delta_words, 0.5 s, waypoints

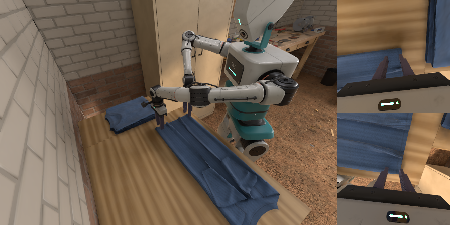R 100 688 842, 0 100 0, -54 0 84, 40. L -89 689 722, 0 100 0, -54 0 84, 41. Base. Camera 743, -3 63 78, 100 5 0

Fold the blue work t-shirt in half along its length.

R left 1 down 37 near 1 tipaway 0 L left 1 down 36 away 1 cw 1 B500500500
